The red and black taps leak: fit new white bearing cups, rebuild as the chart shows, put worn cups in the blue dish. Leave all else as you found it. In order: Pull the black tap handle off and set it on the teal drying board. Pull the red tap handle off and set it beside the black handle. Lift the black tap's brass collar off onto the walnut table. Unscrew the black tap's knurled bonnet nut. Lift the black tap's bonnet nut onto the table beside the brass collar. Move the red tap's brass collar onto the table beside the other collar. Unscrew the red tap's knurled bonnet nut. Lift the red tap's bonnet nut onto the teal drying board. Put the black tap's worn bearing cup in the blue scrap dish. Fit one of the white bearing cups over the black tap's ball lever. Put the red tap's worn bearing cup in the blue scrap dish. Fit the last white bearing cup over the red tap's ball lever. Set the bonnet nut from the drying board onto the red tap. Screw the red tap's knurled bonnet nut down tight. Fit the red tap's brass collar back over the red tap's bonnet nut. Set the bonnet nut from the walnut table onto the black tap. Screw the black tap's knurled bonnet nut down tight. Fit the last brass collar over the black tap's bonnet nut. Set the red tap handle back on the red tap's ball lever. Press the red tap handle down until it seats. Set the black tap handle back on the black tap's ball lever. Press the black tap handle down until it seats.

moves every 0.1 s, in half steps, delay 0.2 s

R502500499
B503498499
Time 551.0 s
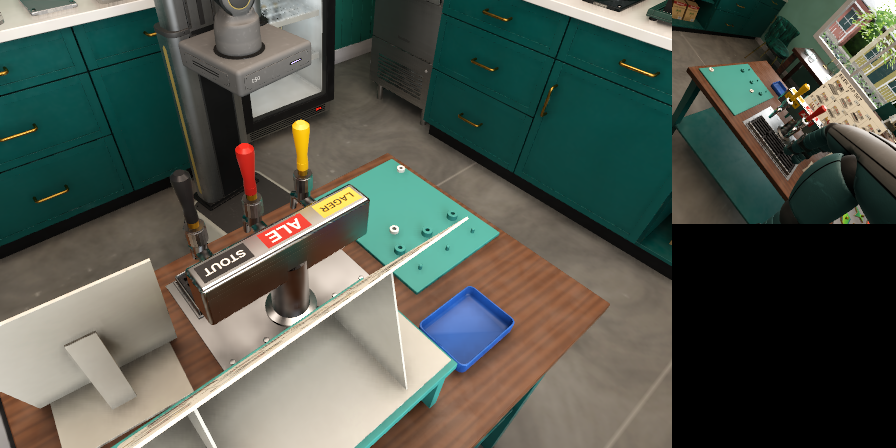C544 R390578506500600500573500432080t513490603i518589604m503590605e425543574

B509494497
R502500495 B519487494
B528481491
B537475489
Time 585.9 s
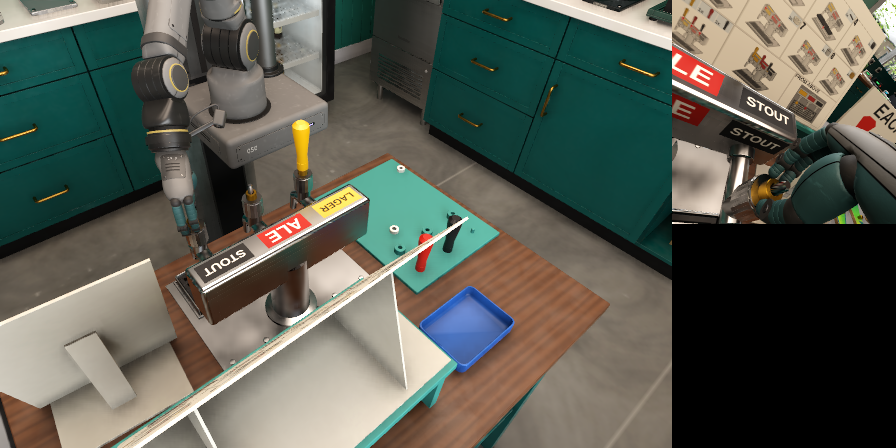C544 R444630384500600500515500401018t513522605i520552606m506554605e441546478

Ri500499500m500494500
Ri500500499m500496500
Rt501508498i499496498m500499499
Rt501513497i499494498m499499498
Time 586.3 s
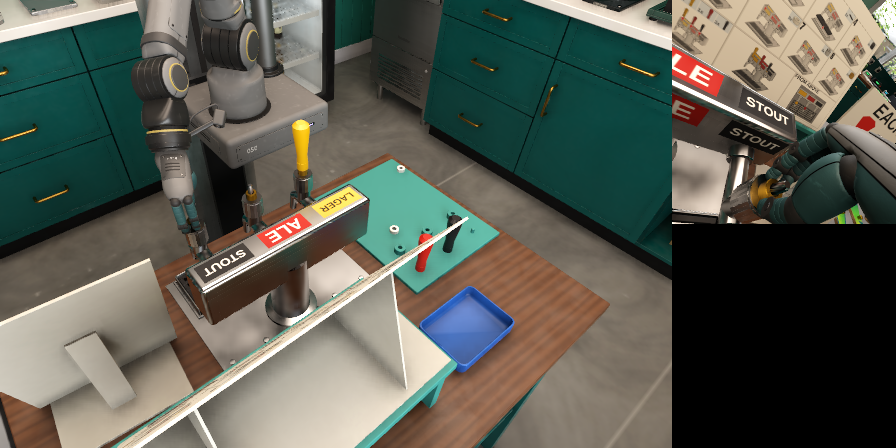C544 R444630384500600500515500401015t512522605i520549606m506548606e441546478

Rt501509498i499495499m500500499
Rm500499499
R500496500t502508499i499494499m500498499
R500486500i499494498
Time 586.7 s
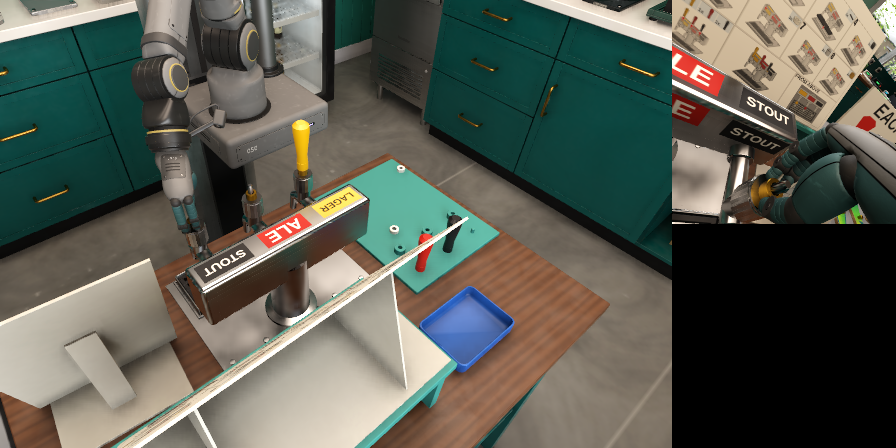C544 R444630384500600500515500401013t512524604i520549606m506550605e441546478

R500470500t502508498
R502454499m500497499
R499446498
R491450495500502500500
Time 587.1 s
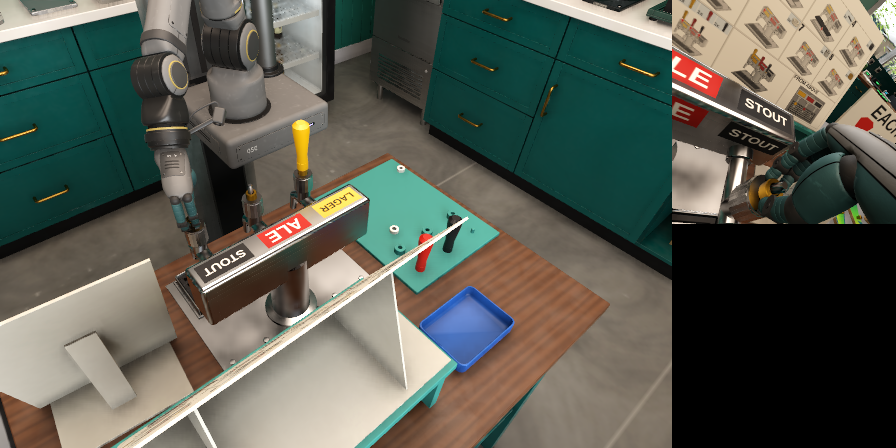C544 R444626384500600500515500401012t512524605i521549606m505549605e441546480

R477464492500504500500
R453488485500508500500
R428512477500512500500
R406538471500518500500
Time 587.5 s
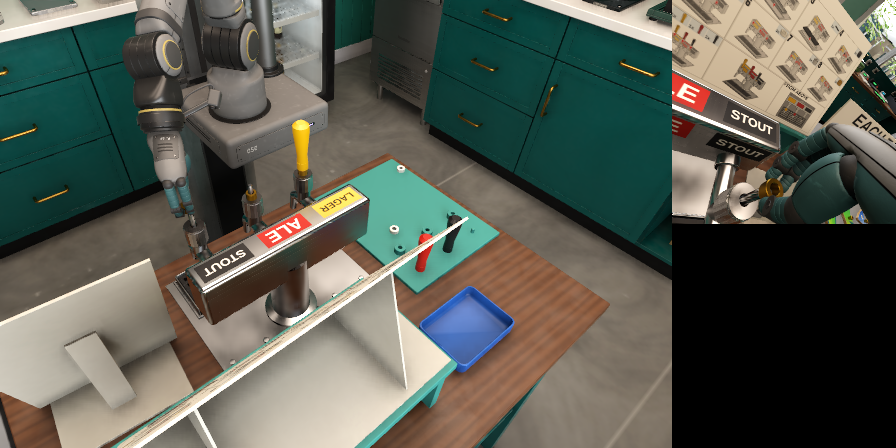C544 R442620383500600500514500401012t512524605i521549606m506549605e442545481

R396558467500524500500
R391574466500528500500
R394584467501530502500
R399594470501530502500t502509498i499494498
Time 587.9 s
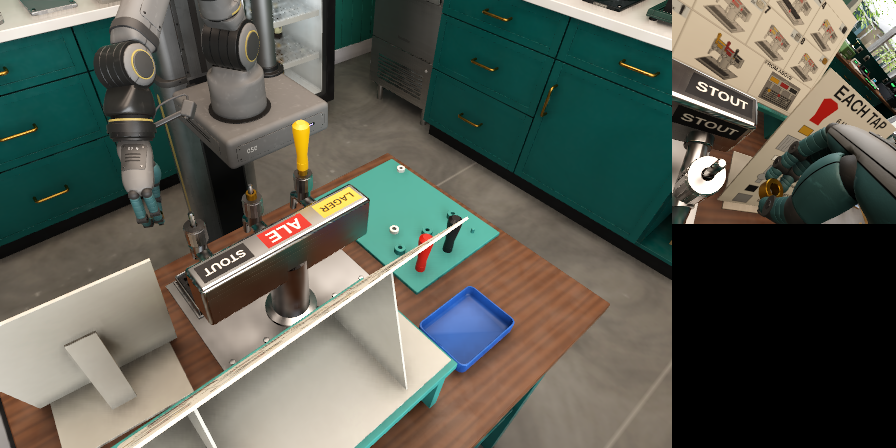C544 R428626379500600500504500400012t512524605i521549606m506549605e437548474

R409604472501530502500t502510498
R419612475498530501500i498493498
R431618478498530501500
R441626483498530501500t503510498
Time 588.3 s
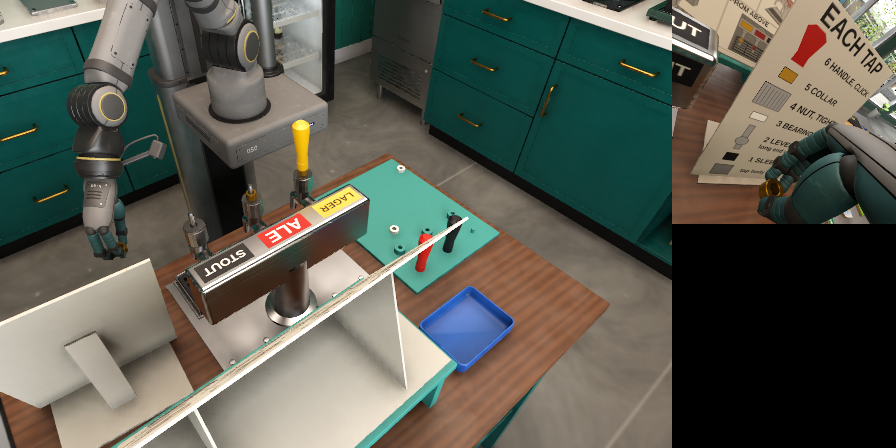C544 R412641374500600501488501401012t512524605i521549606m506549605e432555463

R455632486498530501500m499497498
R468632491499526503500
R481626495499522503500
R488610498
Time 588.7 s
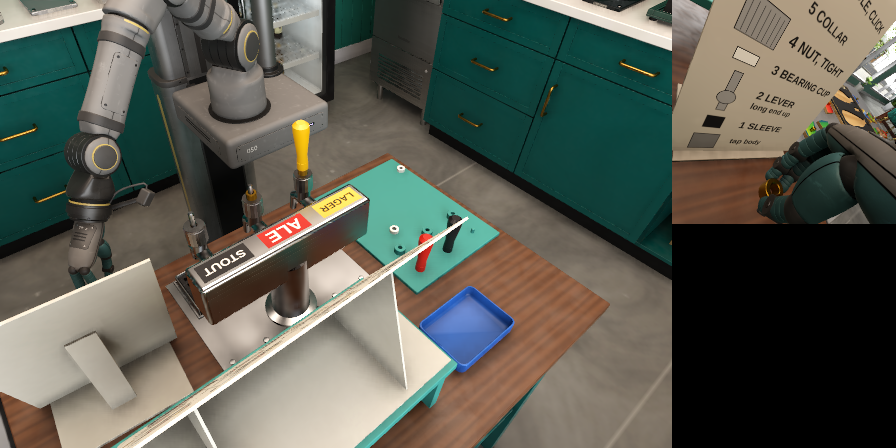C544 R402663371500600500470500405012t513524605i520549606m505549605e428566453

R497594499500510500500
R499572498
R502550499t501509498m500499500
R502530499t501507498i499493498
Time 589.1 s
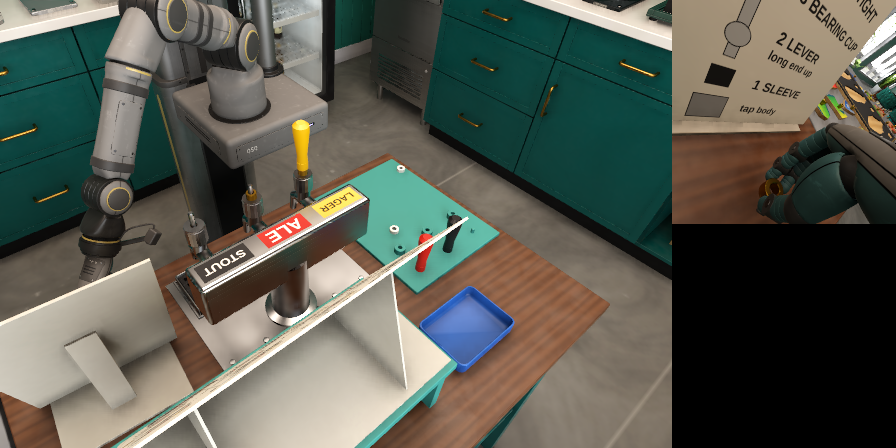C544 R400678371500600501464500407012t513525605i520549606m505549605e427575446

hold
hold
hold
hold
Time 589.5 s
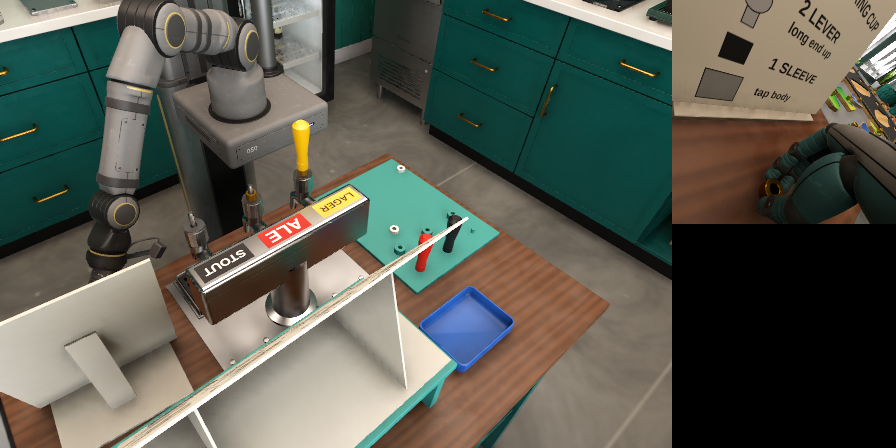C544 R401683371500600501463500407012t513524605i521549606m505549605e426578445

R500500500500498500500t501504499i499497499m500499500
Rt500501500i500501500m500501500
Rt500499500
Rt500498500i500502500m500502500
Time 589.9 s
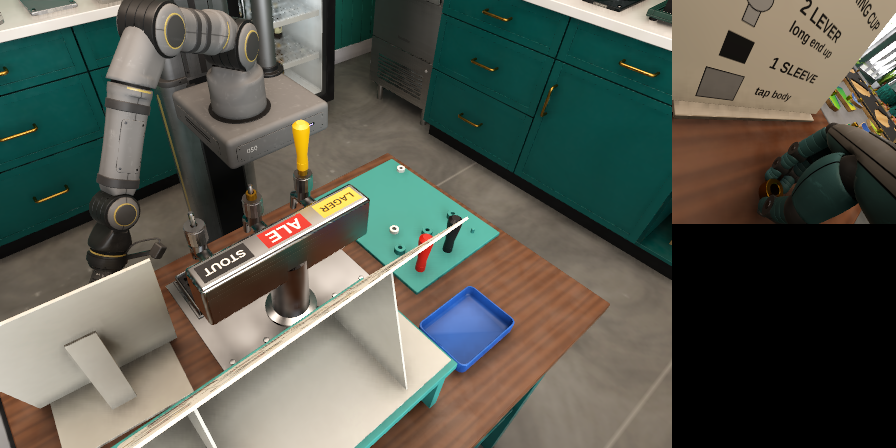C544 R401683371500600500464500407013t512524605i521549606m505549605e425578445

Rt500498500i500502500m500503500
R502496499t500497500i500503500m500503500
R502482499t500493500i501513499m500509500
R503462501500502500500t501489500i499517499m500513500
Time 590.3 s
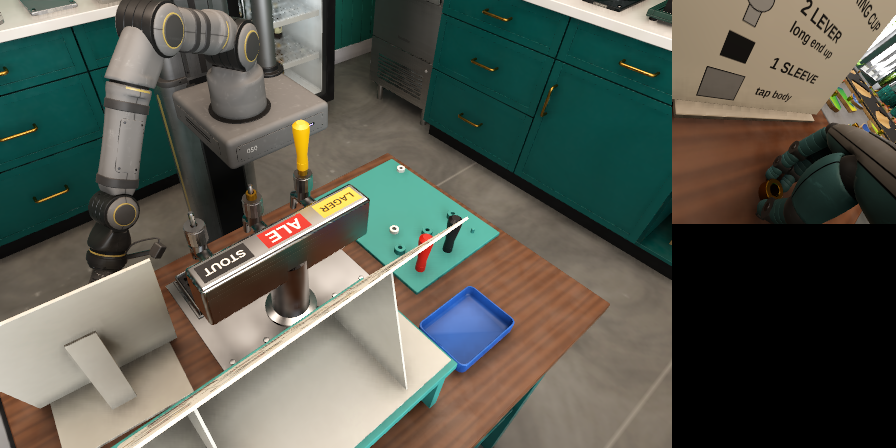C544 R401683371500600500464500407017t512522605i521551606m505552605e425578445

R504430509t501488499i499516499m500515500
R506404519t500493500i499509500
R515382531
R521372541
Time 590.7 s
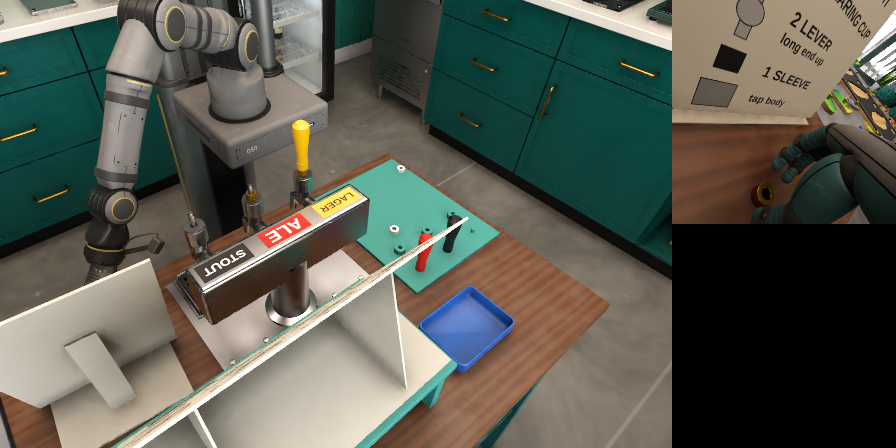C544 R401675372500600500464500407045t513510605i520568605m505567605e428571448

R535368549500500500500
R544368551
R554370549
R566374545
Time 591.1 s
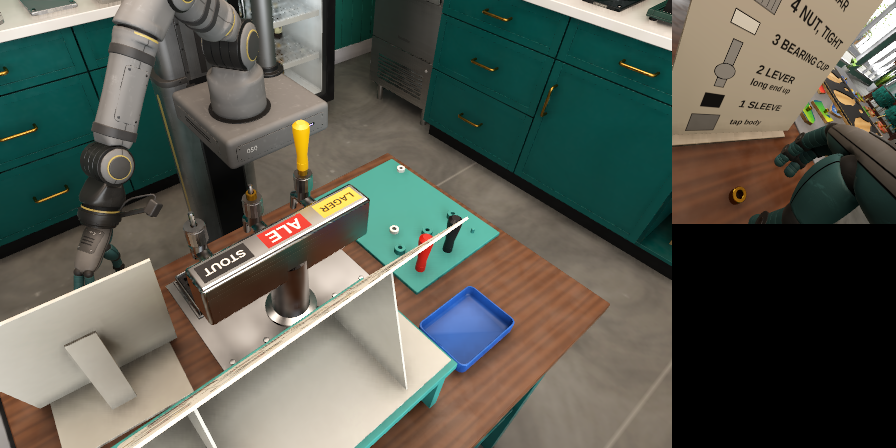C544 R405654378500600500464499407047t512509605i520569606m505569605e436557459

R578378538
R590384530
R601394521
R610404510
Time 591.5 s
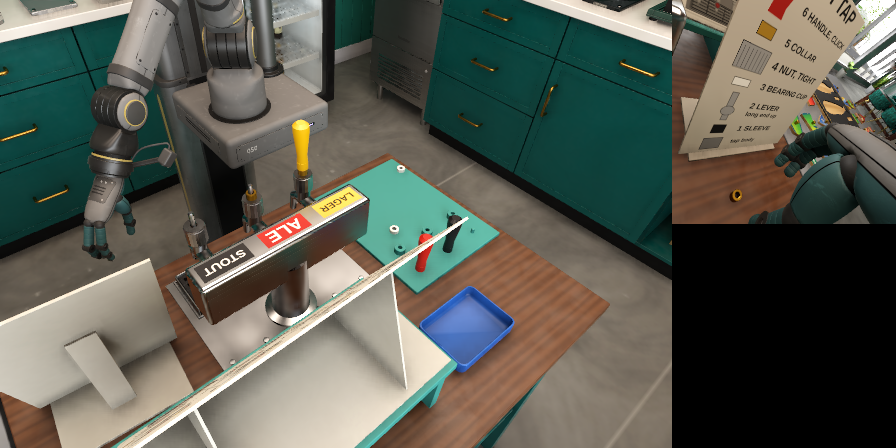C544 R415637384500600499464499407047t512509605i520569606m505569605e447548474

R612422500
R608440491500500500500
R594464486
R576488484
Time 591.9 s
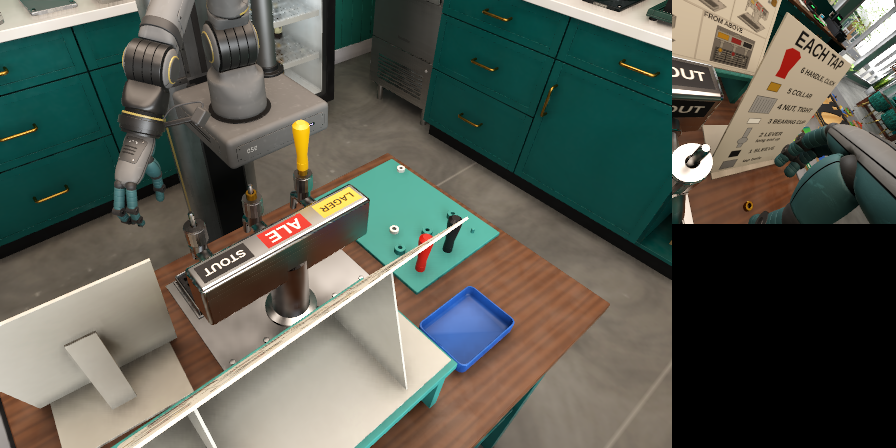C544 R434621386500600500464500407047t512509605i520569606m505569605e451545483

R550520486
R529548491
R513570495
R504578498e517512467
